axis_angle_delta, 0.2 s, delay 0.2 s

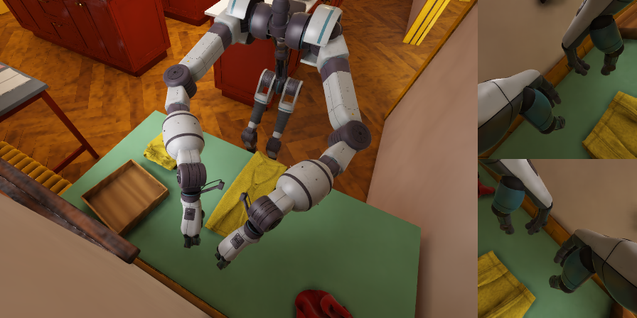R 960 104 104, 0 1 -100, 94 34 1, 33, tips 22 31 153, 29 85 154, 6 85 155. L 961 251 104, 1 0 -100, -94 35 -1, 33, tips 21 -31 153, 30 -85 155, 6 -85 155. Base. Camera 1131 350 974, -51 -26 -82, -48 88 2

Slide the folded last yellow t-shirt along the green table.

right position: 0.0 0.0 0.0; rotation: 0.09 -0.84 0.54 0.1; gripper: 3.3; thumb: 0.0 0.0 0.0; middle: 0.0 0.0 0.0
left position: 0.0 0.0 0.0; thumb: 0.0 0.0 0.0; index: 0.0 0.0 0.0; middle: 0.0 0.0 0.0
base: -2.3 0.0 0.0
